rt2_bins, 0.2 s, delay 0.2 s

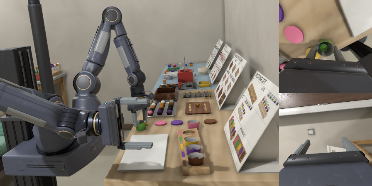R 459 -391 261, 100 -7 0, 0 0 -100, 110. L 284 271 35, -1 0 -100, -57 -82 0, 54. Base. Camera 626 -1135 520, -22 95 -22, 97 21 -9

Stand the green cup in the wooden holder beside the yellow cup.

0 128 128 128 128 128 128 1 142 118 151 128 128 128 139 128 128 128
